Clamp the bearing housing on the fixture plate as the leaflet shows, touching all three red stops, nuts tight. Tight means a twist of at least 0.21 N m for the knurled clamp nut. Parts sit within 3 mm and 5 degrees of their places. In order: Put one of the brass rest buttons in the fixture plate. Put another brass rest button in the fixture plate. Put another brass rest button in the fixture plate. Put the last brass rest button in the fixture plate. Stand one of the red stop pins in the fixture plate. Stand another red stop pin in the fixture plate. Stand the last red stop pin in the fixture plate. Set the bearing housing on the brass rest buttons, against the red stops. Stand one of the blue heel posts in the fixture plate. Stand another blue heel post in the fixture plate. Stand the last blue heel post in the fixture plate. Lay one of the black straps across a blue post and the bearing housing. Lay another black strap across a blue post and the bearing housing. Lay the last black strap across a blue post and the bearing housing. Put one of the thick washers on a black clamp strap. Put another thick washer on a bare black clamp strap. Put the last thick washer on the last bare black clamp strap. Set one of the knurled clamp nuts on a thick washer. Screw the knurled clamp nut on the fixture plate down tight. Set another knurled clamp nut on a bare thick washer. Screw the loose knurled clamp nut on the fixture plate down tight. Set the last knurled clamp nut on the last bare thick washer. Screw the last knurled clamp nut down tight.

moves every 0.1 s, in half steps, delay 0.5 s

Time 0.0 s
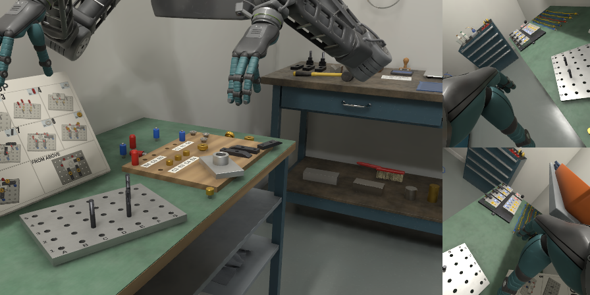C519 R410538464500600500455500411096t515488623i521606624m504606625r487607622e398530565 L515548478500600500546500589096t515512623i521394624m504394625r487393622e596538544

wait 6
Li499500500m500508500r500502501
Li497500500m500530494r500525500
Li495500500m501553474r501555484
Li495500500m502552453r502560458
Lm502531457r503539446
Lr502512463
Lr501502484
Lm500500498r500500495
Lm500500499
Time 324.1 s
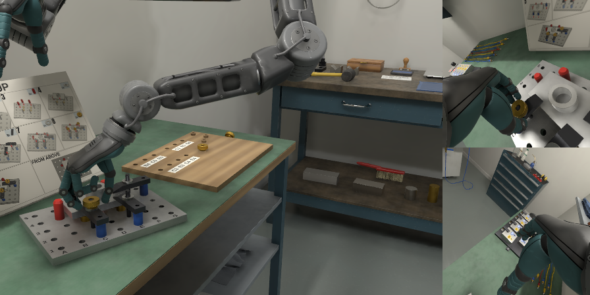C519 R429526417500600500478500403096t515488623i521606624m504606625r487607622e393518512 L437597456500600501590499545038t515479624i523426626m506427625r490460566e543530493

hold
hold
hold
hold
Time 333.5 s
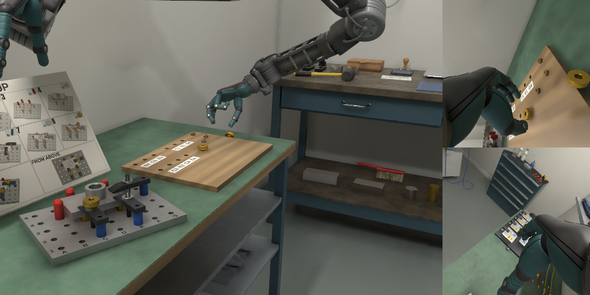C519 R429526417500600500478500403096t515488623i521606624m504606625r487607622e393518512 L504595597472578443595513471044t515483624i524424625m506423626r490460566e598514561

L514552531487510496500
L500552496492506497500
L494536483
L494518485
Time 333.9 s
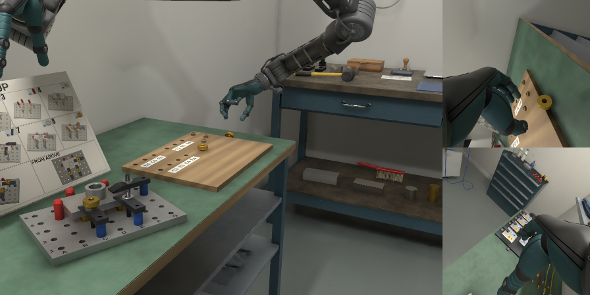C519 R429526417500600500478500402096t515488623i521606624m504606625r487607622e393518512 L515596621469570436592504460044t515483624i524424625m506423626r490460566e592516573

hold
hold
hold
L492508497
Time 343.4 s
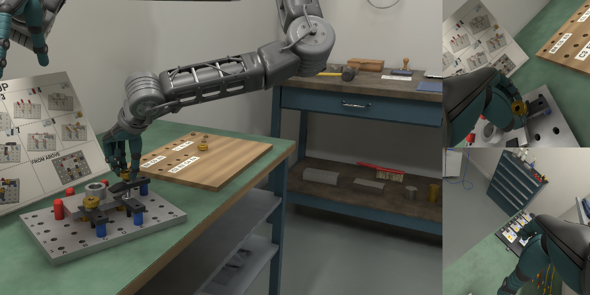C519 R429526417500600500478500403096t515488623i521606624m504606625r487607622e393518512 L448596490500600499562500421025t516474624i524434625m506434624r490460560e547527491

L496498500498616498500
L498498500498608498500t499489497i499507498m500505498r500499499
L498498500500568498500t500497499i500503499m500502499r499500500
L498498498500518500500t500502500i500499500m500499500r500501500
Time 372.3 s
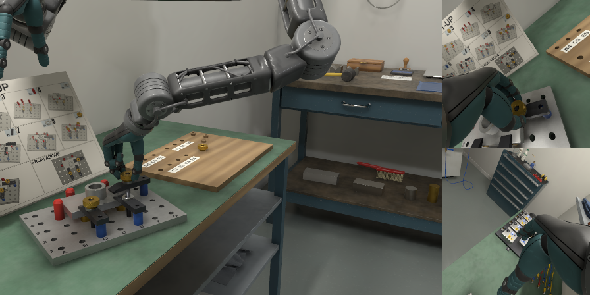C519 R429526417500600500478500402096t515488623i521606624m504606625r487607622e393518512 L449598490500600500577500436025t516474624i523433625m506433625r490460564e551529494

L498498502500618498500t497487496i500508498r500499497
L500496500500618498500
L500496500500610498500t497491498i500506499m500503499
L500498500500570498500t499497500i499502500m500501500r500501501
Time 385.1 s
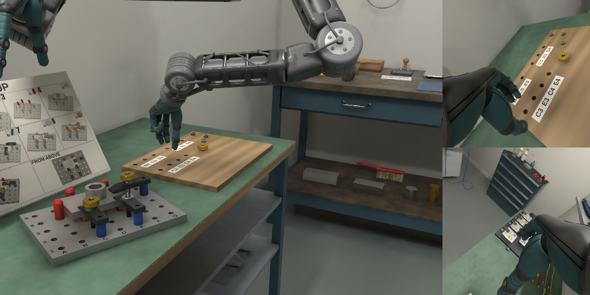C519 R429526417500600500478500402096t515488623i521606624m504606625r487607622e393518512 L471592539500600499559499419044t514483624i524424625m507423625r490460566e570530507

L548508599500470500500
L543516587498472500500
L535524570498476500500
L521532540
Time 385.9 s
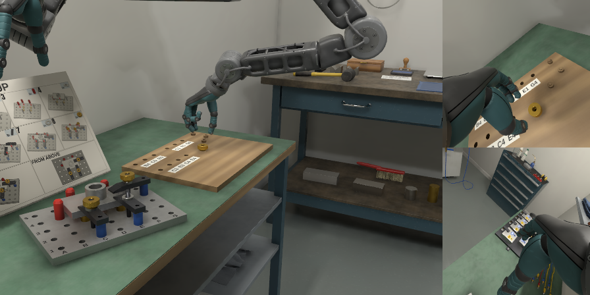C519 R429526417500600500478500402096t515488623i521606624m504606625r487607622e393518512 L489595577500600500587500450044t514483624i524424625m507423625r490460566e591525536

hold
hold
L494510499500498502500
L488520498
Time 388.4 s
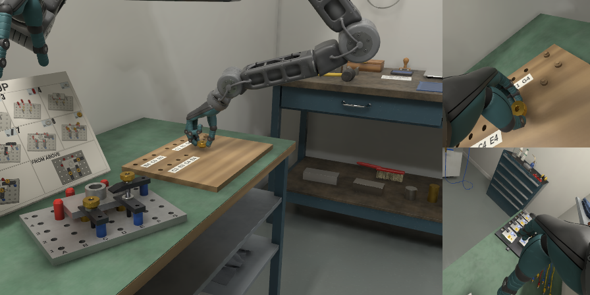C519 R429526417500600500478500403096t515488623i521606624m504606625r487607622e393518512 L487605579500600500589500454025t515474624i524434626m506434625r490460562e589527541

L464486390
L464486390
L466486389500498500500r500499499
L466486389
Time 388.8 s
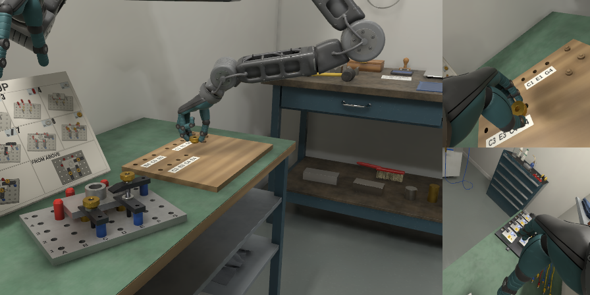C519 R429526417500600500478500403096t515488623i521606624m504606625r487607622e393518512 L482598562500600500589500455024t515474624i524435626m506434625r490459558e588527531

L466486389
L464486390
L466486389
L466486391
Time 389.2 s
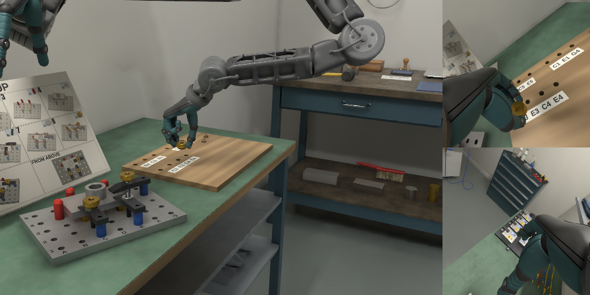C519 R429526417500600500478500403096t515488623i521606624m504606625r487607622e393518512 L475595539500600500589500454024t515474624i524435626m506435625r490458556e583527517

L466486389
L466486389
L466484391
L467486393
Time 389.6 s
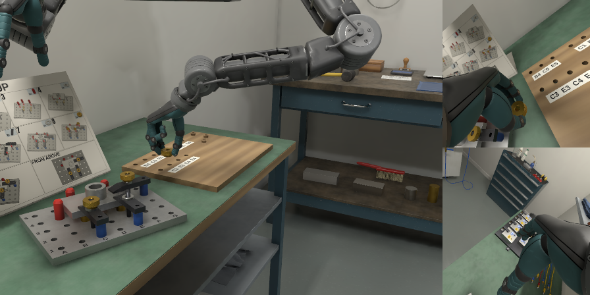C519 R429526417500600500478500403096t515488623i521606624m504606625r487607622e393518512 L467592516500600500589500455024t515474624i524435626m506435625r490457556e576526506

L467496399500498500500
L473506409
L482520440
L492530471498500500500
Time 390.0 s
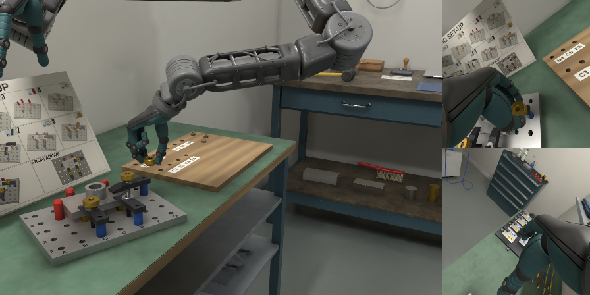C519 R429526417500600500478500403096t515488623i521606624m504606625r487607622e393518512 L460589493500600500589500454024t515474624i524435626m506435625r490457556e567524496

L497524494
L500510500
hold
hold
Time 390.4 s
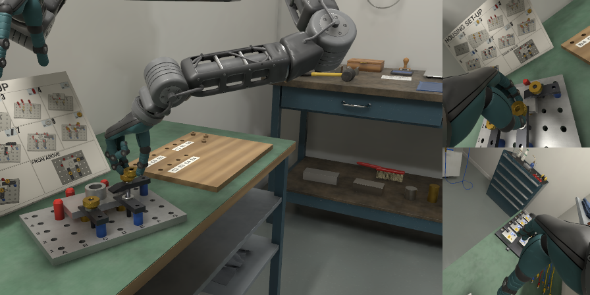C519 R429526417500600500478500403096t515488623i521606624m504606625r487607622e393518512 L454589472500600500589500455024t515474624i524435626m506435625r490457556e556523489

hold
L502502500504500501500
L502504498506502503500
L502508498
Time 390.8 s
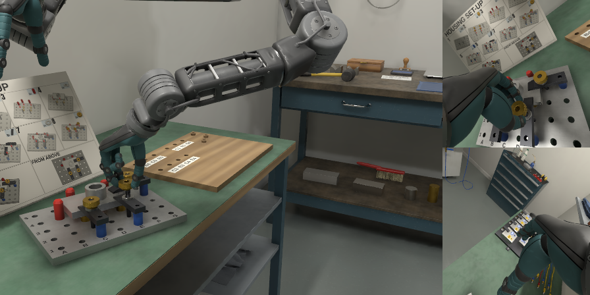C519 R429526417500600500478500403096t515488623i521606624m504606625r487607622e393518512 L452593468500600500589500455024t515474624i524435626m506435625r490457556e552524489

L500508500502500500500
L500510502
L500510500
L500512500
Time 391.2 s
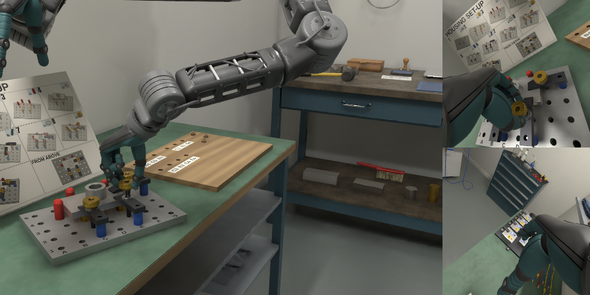C519 R429526417500600500478500403096t515488623i521606624m504606625r487607622e393518512 L453593468499600502589502455024t515474624i524435626m506435625r490457556e552524489

L500510500
L500506500t502486496i499508497m499506498
L500500500
hold
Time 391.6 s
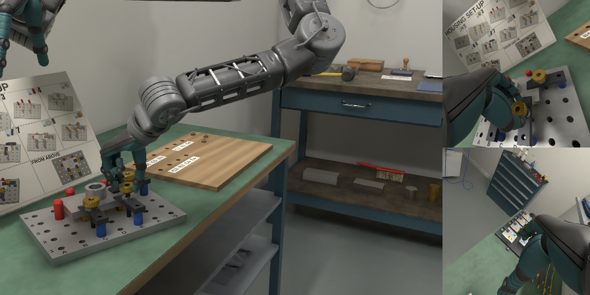C519 R429526417500600500478500403096t515488623i521606624m504606625r487607622e393518512 L453595468499600503589502455024t515474624i524435626m507435625r490457556e552525490

hold
hold
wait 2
L498500500498502500500t502486497m500505499
L498500500494512499500t501487498i498507498m500504499
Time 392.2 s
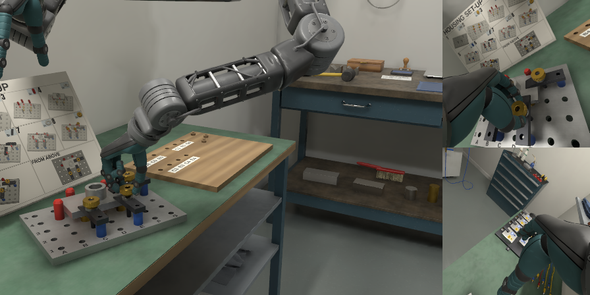C519 R429526417500600500478500403096t515488623i521606624m504606625r487607622e393518512 L453596468499600503589502455024t515474624i525435625m506435625r490457556e551525490

L498502500496548499500t501488498
L498502500498588498500t501489498i499506499m500503499
L498500500500612500500t500492498i499505499m500502499
L498500500502616500500t499494499i500504499m500501500r500500501
L498500500502616500500t498496499m501500500r500501502
L498500500502616498500i499503499r500501503
L498500500500618498500t498497499r500501503e393464495
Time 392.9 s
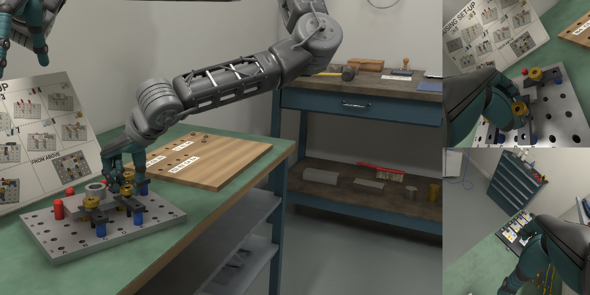C519 R429526417500600500478500402096t515488623i521606624m504606625r487607622e393518512 L453596468500600500582500442024t515474624i524435625m506435625r490457556e548525488

L498498500500618498500t498496499m500501500r500501503
L498498498500618500500t498493499i499506499m500502500
L498498498500608498500t499494499i500505499m500503499r500500499
L498498498500568498500t500498500i500502500m500501500r500500499
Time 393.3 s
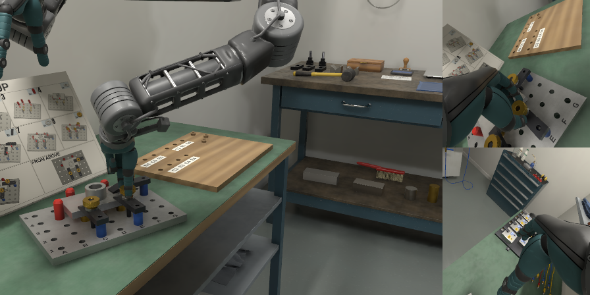C519 R429526417500600500478500403096t515488623i521606624m504606625r487607622e393518512 L453596468499600500515500401025t516474624i525434626m506434625r490457557e527519482

L498500500500518500500t501502500i500499500m500499500
L498500498500458500500t500504500i499497500m500497500e506502499
L498500500500412500500t500506500i499496500m500496500
L500500500500388500500t500504500
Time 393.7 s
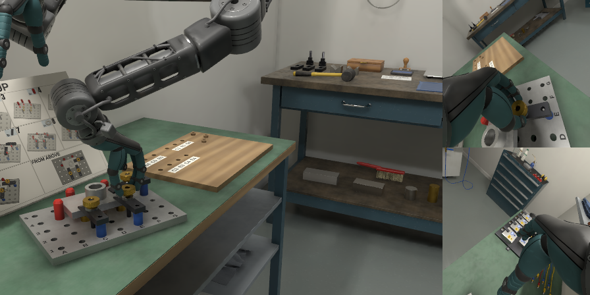C519 R429526417500600500478500403096t515488623i521606624m504606625r487607622e393518512 L453597468500600500437500422026t515474624i524433626m506434625r490459560e508513482

L502502500500384500500e580526494
L502502500500384500500i500498499m500498499r500500503
L502500500500386502500r500501505
L502502500500386502500r500501505e617530514
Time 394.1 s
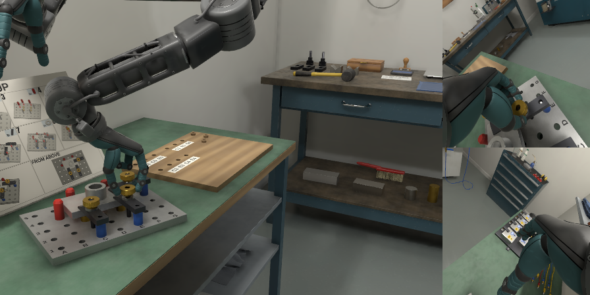C519 R429526417500600500478500402096t515488623i521606624m504606625r487607622e393518512 L452597468500600500431500428031t516476624i524430626m506431626r490459559e508513483

L502502500498386500500t499495500i500505500m500504500r500501504
L500500500498384500500i500504500
L500500502498392502500t500495500i500504500
L500500502500434504500t500498500i500501500m500501500
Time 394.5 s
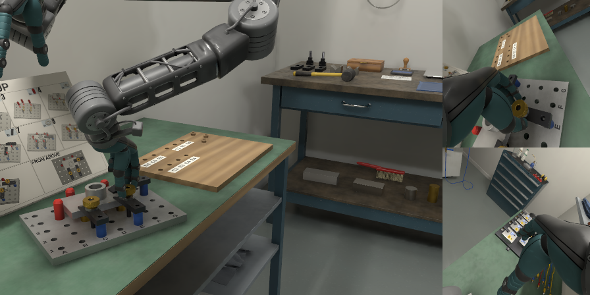C519 R429526417500600500478500402096t515488623i521606624m504606625r487607622e393518512 L452597468501600500496500400036t516479624i523428626m506429626r490459560e520518482

L498500502500486502500t501494498i500503499m500502499r500500499
L496500500500544500500t501488497i499505499m500504498r500500497
L498500500500588500500t501490498i500504499
L496498500500612502500t500489498m500504499r500500497
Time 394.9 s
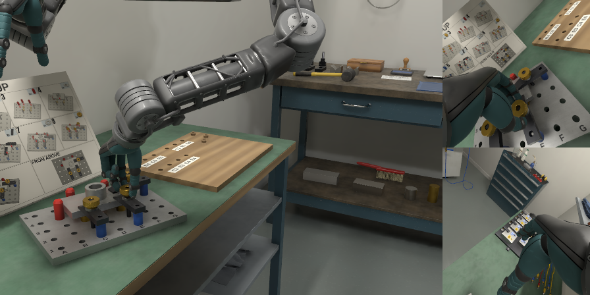C519 R429526417500600500478500402096t515488623i521606624m504606625r487607622e393518512 L452597468501600500571499430030t515476624i524430625m506431625r490460565e543524486

L496498502500618502500t500489497i499505499r500500497
L496496502500618500500t499487497i499506499m500505499
L496496502500618498500r500500497e383460484
L496496502502618498500t499486496i499507498m500507498r500499497
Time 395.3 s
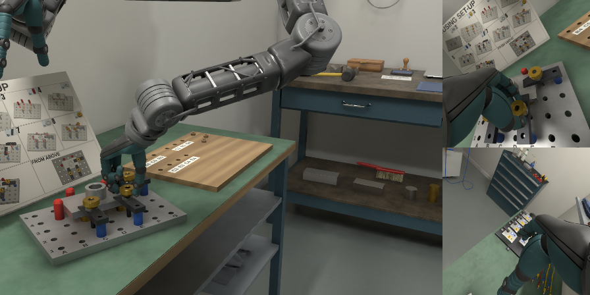C519 R429526417500600500478500403096t515488623i521606624m504606625r487607622e393518512 L453597468501600500582500443026t516474624i523433625m506432624r490460565e548525488

L496496502502618500500
L498496502500618500500r500499498
L498496500500612498500t499489497i500505499m500505498
L496496500500572498500t500496500i500502500m500502500r500501500
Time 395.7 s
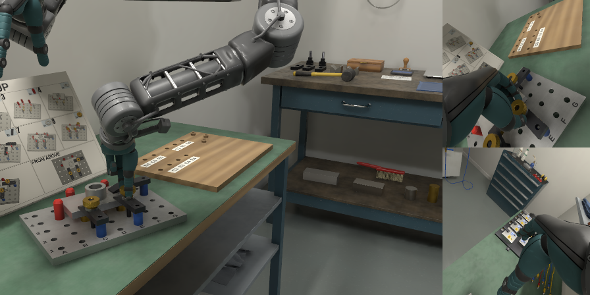C519 R429526417500600500478500403096t515488623i521606624m504606625r487607622e393518512 L453597468499600500516500401025t516473624i523433625m506433625r490460561e527520483

L498496500500520498500t500501500i500499500m500499500r500501501e492490497
L500496500500458500500t500504500i499497500m500497500
L500498498500412500500t499504500i500496500m500496500
L502502500500390500500m500497500
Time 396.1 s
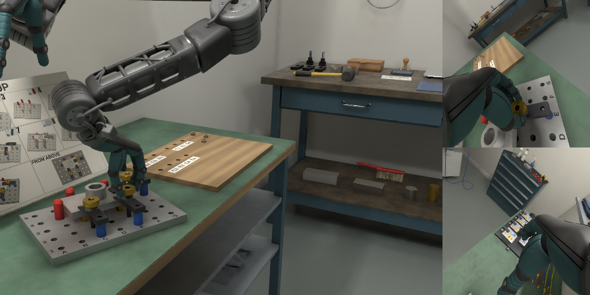C519 R429526417500600500478500403096t515488623i521606624m504606625r487607622e393518512 L453597468499600500438500422025t516473624i523433625m507433625r490459558e508514483

L502502500500386500500t500502500r500500501e578524492
L500502500500384500500t499502500m500499500r500500504
L502500498500384500500r500500505
L502502500498386500500r500500505
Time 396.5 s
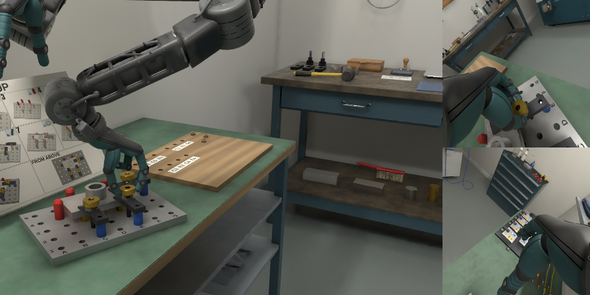C519 R429526417500600500478500403096t515488623i521606624m504606625r487607622e393518512 L452597468500600500425500434029t517475624i524430625m507431625r490460558e506512483

L502502502498386502500t499494500i500505500m500505500r500500505e618528524
L502502502498386502500t499494500r500500503
L502500500500392502500t500495500i500505500m500505500
L500500502500430502500t501497499i500501499m500500499
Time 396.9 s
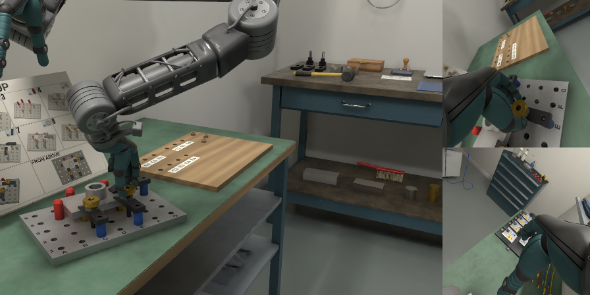C519 R429526417500600500478500402096t515488623i521606624m504606625r487607622e393518512 L452597468501600500506500400035t516478624i524428625m507428625r490460561e526519482

L498500502t501492498i499503499m499502499r500500498
Lt502488497i499504499m499504498r500500497
Lt502493498i499502499m500502499
Lt502491498i499503499m500502499r500500497
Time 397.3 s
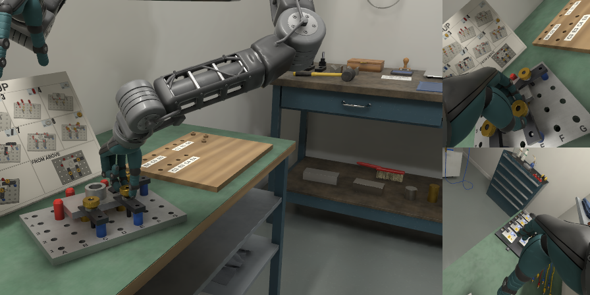C519 R429526417500600500478500402096t515488623i521606624m504606625r487607622e393518512 L452597468501600500571499429029t515475625i524431625m507431625r490460566e543523486

L498500502500502500500t502490497i499504499r500500497
L498500502500512500500t502488497m500503499
L498500502500550500500t502486497i500505499m500504499r500500497
L498500502500588500500t502487497
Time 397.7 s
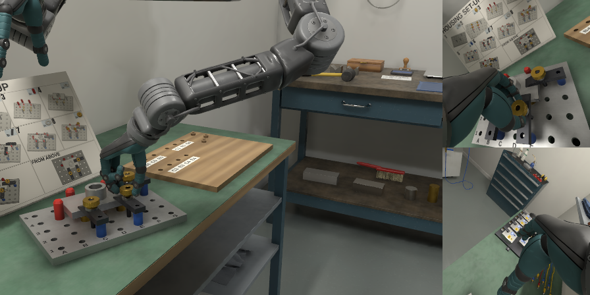C519 R429526417500600500478500403096t515488623i521606624m504606625r487607622e393518512 L453597468500600501589500455026t514474624i524433625m506433624r490460564e551525490

L496500502500610500500t501488497i500506499r500499497
L498500502502616500500t500487497i499507499m500505499
L498498502502618498500t500486497r500499498
L498498502500618498500r500499499
